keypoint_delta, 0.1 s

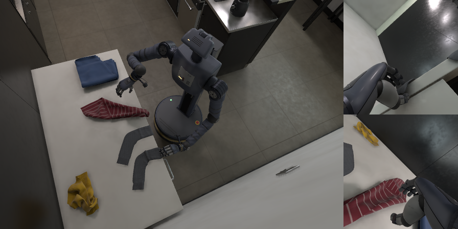R -190 1289 742, -16 99 -6, -82 -17 -55, 61, tips 15 9 124, 21 85 126, 4 85 125, -13 86 122, -28 88 109. L 86 1470 370, -90 20 -39, 18 98 8, 24, tips 16 -22 124, 21 -57 122, 4 -65 123, -12 -68 122, -27 -70 109. Base. Camera 2252, 10 90 42, 99 -11 0

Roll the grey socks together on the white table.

R500500502497499497504500502t500500500i500500500m500500500r500500500l500500500 L499491500495476498503515501t504457482i499509497m500507498r500505500l500505500 B500500500
